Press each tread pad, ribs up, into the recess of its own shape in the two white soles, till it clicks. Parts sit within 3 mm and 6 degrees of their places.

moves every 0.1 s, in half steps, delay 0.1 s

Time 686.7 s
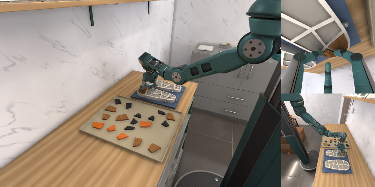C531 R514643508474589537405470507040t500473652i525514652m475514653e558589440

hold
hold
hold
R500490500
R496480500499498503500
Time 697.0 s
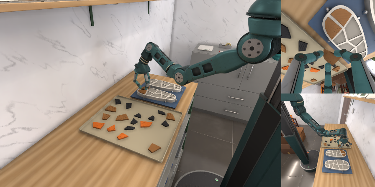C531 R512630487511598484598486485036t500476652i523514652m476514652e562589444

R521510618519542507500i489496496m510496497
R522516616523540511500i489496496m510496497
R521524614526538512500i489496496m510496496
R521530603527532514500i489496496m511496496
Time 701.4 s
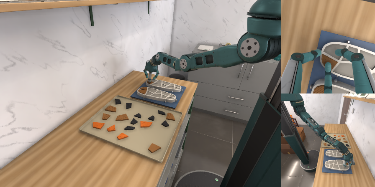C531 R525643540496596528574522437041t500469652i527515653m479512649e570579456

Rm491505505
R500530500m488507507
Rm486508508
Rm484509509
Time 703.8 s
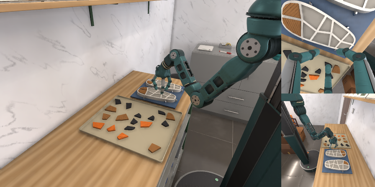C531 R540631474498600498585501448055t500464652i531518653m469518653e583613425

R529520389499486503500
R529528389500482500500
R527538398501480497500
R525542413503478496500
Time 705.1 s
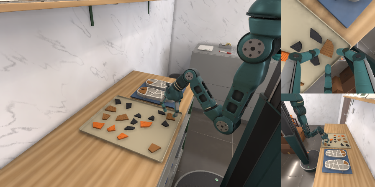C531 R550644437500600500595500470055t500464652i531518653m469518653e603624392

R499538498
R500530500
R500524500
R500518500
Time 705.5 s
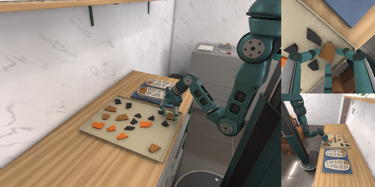C531 R550651437500600500595500470055t500464652i531518653m469518653e606624388

hold
hold
Rt500505500i496498500m504498500
hold
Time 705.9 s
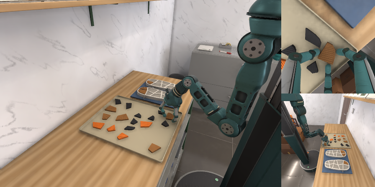C531 R550652437500600500595500470055t500464652i530518652m469518652e606624388

Rt500505500
Rt500505500i496498500m504498500
Rt500505500i496498500m504498500
Rt500499500i501500500m504498500
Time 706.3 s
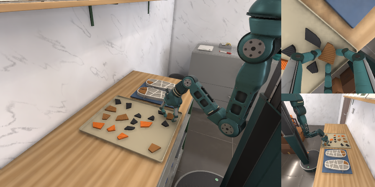C531 R550652437500600500595500470047t500469653i529516652m472516652e606624388

Rt500499500m504498500
Rt500502500i499499500m501500500
R500506500t500506499i494497499m504498499
Rt500510497i490494497m508495497
Ri489493497m509495497
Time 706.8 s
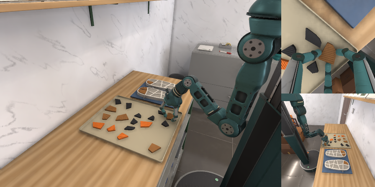C531 R550652437499600500595501470045t500470653i529517652m475515652e606624388

Rt500509497
Ri490494497
Ri490494497
hold
R499496498
R500478500
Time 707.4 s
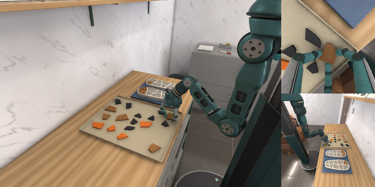C531 R550653437500600500595500470042t500472652i528516652m476514652e606624388

R496466511499498498500
R494468525501496497500
R489466545500494496500
R485460565501492493500
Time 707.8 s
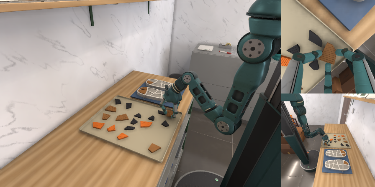C531 R549647439501600500596499471042t500472652i528516652m476514652e603624392

R481452580501488493500
R480448587501486493500
R481450594499484494500
R480454596499480494500
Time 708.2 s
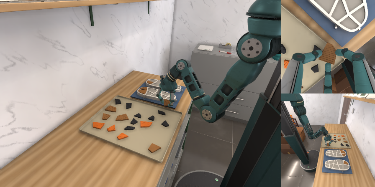C531 R546637456506600501598495479042t500472652i528516652m476514652e590620410

R481456598500478496500i490493496m508496497
R481458600499476498500
R483462599499476498500i490493496m508496497
R484464596502472499500i490493497m508496497
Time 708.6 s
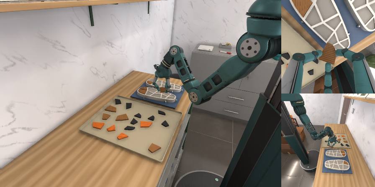C531 R541628477509600501599491496042t500472652i528516652m476514652e580609431

R484464592503470501500
R483464590505466502500i490493497m508496497
R484466587508464503500i490493496m508496497
R488466586511462504500i490493496m508496497
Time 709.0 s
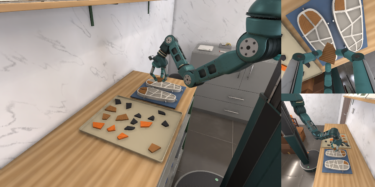C531 R538620498509600504598490518042t500472652i528516652m476514652e576594448

R490464585512462506500i490493496m508496497
R491466582514462506500i490493496m508497497
R490466580520462508500i490493496m508497497
R490466580522462509500i490493496m508497497
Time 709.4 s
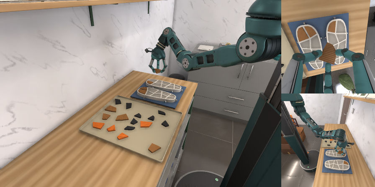C531 R535613517503599514589491544042t500472652i527516652m476514652e574576459

R491466578525464510500i490492496m508497497
R492468571527466509500i490492496m508497497
R495474560526472508500i490492496m508497497
R495480545522480505500i490492496m508497497
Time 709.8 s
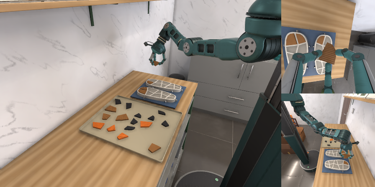C531 R533605534491595530575487565042t500472652i527516652m476514652e575559467

R496486529515486504500i490492496m508497497
R498494514i490492496m508497497
R499498507503498501500i490492496m508497497
Ri490492496m508497497
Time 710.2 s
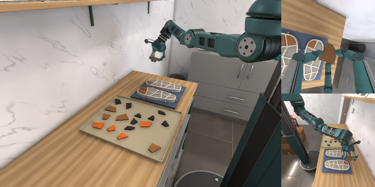C531 R532602541484591539568481571042t500472652i527516652m476514652e576550469

Ri490492496m508497497
Ri490492496m508497497
R501500497i490492496m508497497
Ri490492496m508497497
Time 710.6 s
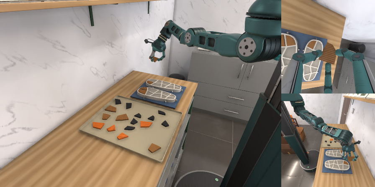C531 R532602541484590540568481571042t500472652i527516652m476514652e576549469

Ri490492497m508497498
R500498500i490492497m508497498
Ri490492496m508497497
Ri490492496m508497498
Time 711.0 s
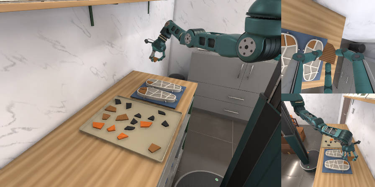C531 R532602541484590540568481571042t500472652i527516652m476514652e576550469

R500502500i490492495m508497497
R500512500i490492496m507497498e501516497
R500524500i491492496m508497497e501532497
R500538500i491492496m508497497e500542500
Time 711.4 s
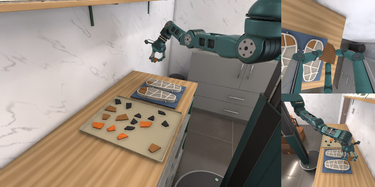C531 R532604541484590540568481571042t500472652i527516652m476514652e576551469

R498546501i491492496m508497497e500548500
R500554500i491492496m507497497e500552500
R500556500i490492496m507498497e500550500
R500552500i490492496m507498497e500548500
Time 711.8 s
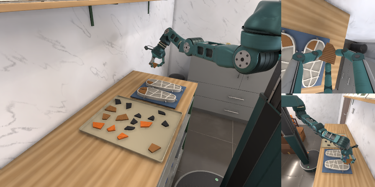C531 R532615541484590540568481571042t500472652i527516652m476514652e576561469

R500548500i490492497m507498498e500548500
R500544500i491492496m507498498e500546500
R500542500i490492496m507498498e500546500
R500542500i490491496m507498498e500546500
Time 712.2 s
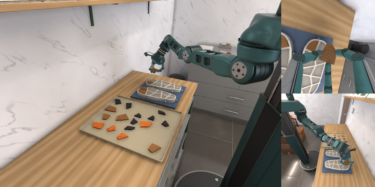C531 R532626541484590540568481571042t500472652i527516652m476514652e576572469

R500544500i491492496m507498498e500546500
R500546500i491492496m507498498e500546500
R500542500i491492496m507498498e500546500
R500534500i491492496m507498498e500544500
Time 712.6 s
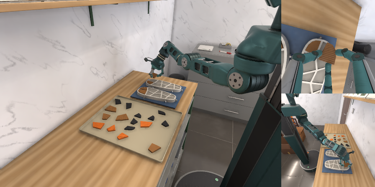C531 R532635541484590540568481571042t500472652i527516652m476514652e576582469

R500522500i491492496m507498498e499530498
R500510500i491492496m507498498e499512498
Ri491492496m507498498e499500498
Ri491492496m507498498
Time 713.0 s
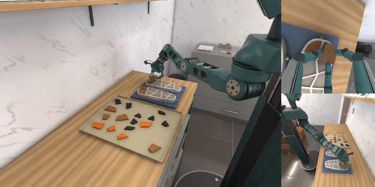C531 R532639541484590540568481571042t500472652i527516652m476514652e576588469

Ri491492496m507498498
Ri491492496m507498498
Rt500507498i492493497m506499499
R502506499t500505498i494494498m504500499
R504514498500502500500t500504499i496495499m503501500
R504514498t500503499i497496499m502501500
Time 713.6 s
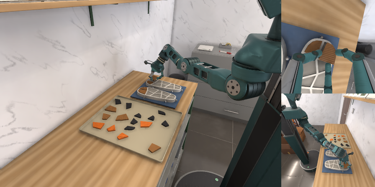C531 R532640541484590540568481571042t500472652i527516652m475514652e576588469

R501510497i497497499m502501500
R501504497t500502499i497497499m502501499
Ri498497499m501501499
Ri498498500m501501500
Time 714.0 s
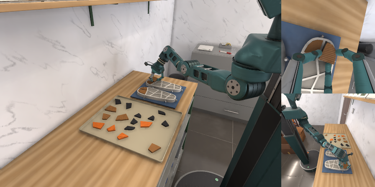C531 R533642541484590540568481570043t500471652i528516652m475515652e576592468

Rt500502500i498498500m501500500
Rt500501500i499499500
Rt500499500i500500499m500500499
Rt500498500i501500500m499501500
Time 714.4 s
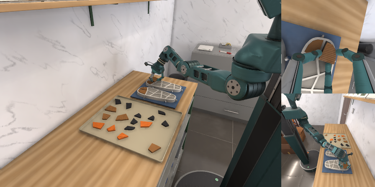C531 R533642541484590540568481571044t500471652i529517653m475515652e576592468

Rt500497500i501501500m498501500
Rt500497500i502501500m497502500
Rt500497500i501500500
Rt500497500i499500499
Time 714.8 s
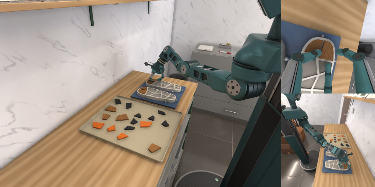C531 R533642541484590540568481570047t500470652i530517653m473515652e576592468

hold
Ri499499500
hold
R499502498t500498501
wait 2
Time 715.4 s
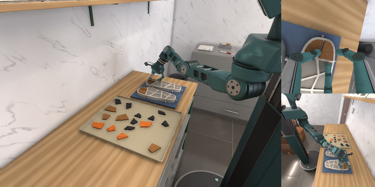C531 R533642541484590540568481570049t500468652i529517652m472516652e576592468

R500490500
R496480500501502502500
R467480500505510511500t500498500
R438492496507516519500t500499500m499500501
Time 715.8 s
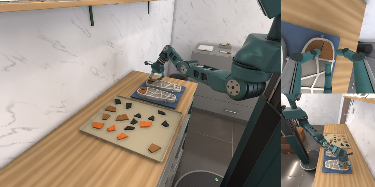C531 R532640541484590540569481570050t500466653i529517653m472516652e576592468

R425496496509520522500
R428496497510520520500t500501500
R455506499506512513500
R487514502503504505500
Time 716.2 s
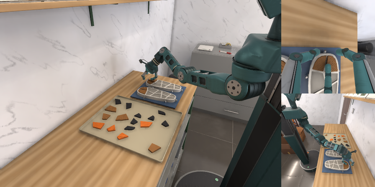C531 R518638540477585548580488559051t500466653i529517653m471517653e571601464

R502512504
R505504506
R506500508
R506500508
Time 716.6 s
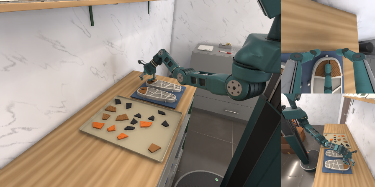C531 R516640541476584549581490557050t500467653i529517653m471517653e571602464

hold
hold
R499492498
R500484496t500501500m501500500
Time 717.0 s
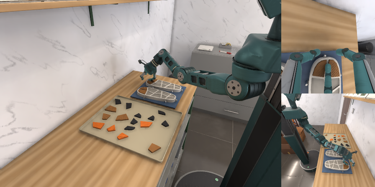C531 R517640542476584549581490557050t500467653i529517653m471517653e572601464

R520488495t500504499i495497499m505497499
R541496498t500502500i498499500m501499500
R554500501
R554498501t500499500
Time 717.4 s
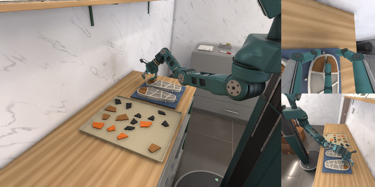C531 R521638541476584549581489557045t500469652i527515652m474515652e574604464

R542500500
R529500500
R515500499
hold
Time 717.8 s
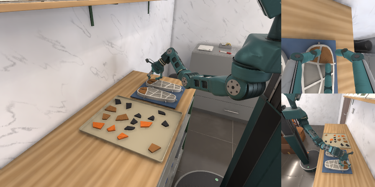C531 R531638541476584549581490557046t500468652i527516652m473516653e579609464

R500500500
hold
R496500502
R476502514498498505500
R456506523497496508500
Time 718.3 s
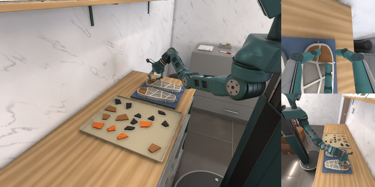C531 R530638542476584549581490557047t500468652i527516652m473516653e579609464

R467510518496498506500
R487514506
R502522504
R505530502
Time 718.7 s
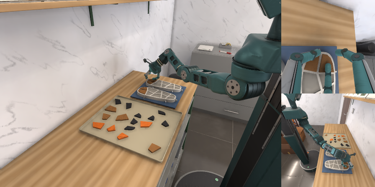C531 R525640545472584547581494559046t500468652i527516652m474515652e577600467

R504534505
R503538505m494503503
R498536505m491505504
Rm487507506
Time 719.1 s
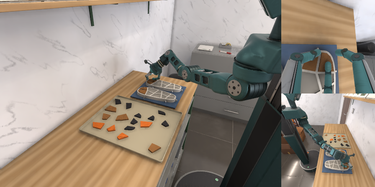C531 R526643545472583548581494558039t500468652i527516652m482510648e578599467

Rm484509507
Rm482510508
R495524503m480511508
R498500501m478513508
R501476497t500499500i502501500m476514507
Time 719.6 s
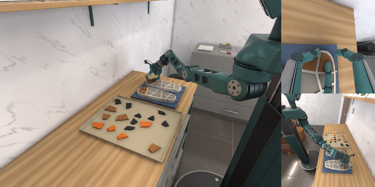C531 R526642545472583548581494558040t500468652i527516652m481511649e578599467

R492468484496498495500m478513505
R477470462491496491500m484509502
R456468437484496485500m497502500
R441468419479500484500m511494497
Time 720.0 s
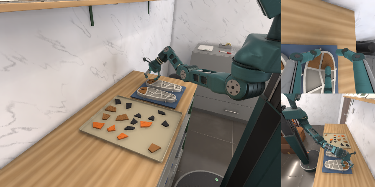C531 R524637542474586544580493560060t500467652i529516652m457525656e575599466

R433472408476504483500m514492497
R431482402474508484500m512493497
R429486399476510487500
R430490396477512489500
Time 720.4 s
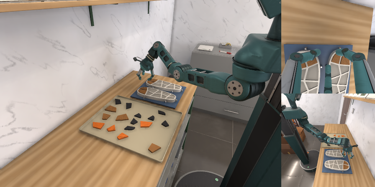C531 R510631522487595529580493559052t500467652i529517652m469518653e564596461

R428496397480512490500
R429498399481514489500
R430500396482514491500
R429502394486516494500
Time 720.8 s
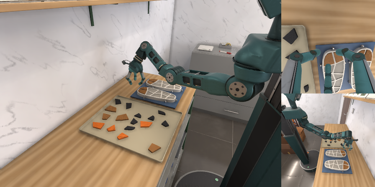C531 R495630499497599515585495552050t500467652i529517652m471517653e552596453

R430504396489516496500
R431506398489516496500
R433510397490516498500
R435516396491518500500
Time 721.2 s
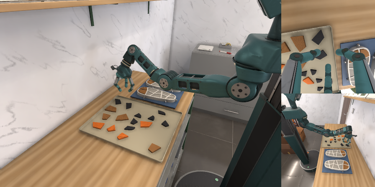C531 R480631476502600505591496542050t500467652i529517652m471517653e541598442

R435522396494518501500
R435528398496518502500
R441536404497516504500
R449542416500516504500
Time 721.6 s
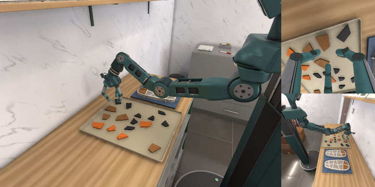C531 R466635454503600500596497529050t500467652i529517652m471517653e534603429

R463536438502512504500
R474530455502506504500
R486518476501504502500
R495510489
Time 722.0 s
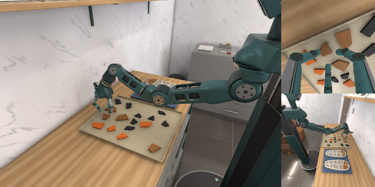C531 R457643439500600500598500521050t500467652i529517652m471517653e531608419

hold
R500500500
hold
hold
R500514500501500502500
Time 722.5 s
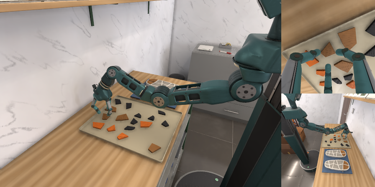C531 R456644438500600500598500520050t500467652i529517652m471517653e531608418

R499530503
R501534502
R501528502
R500522500
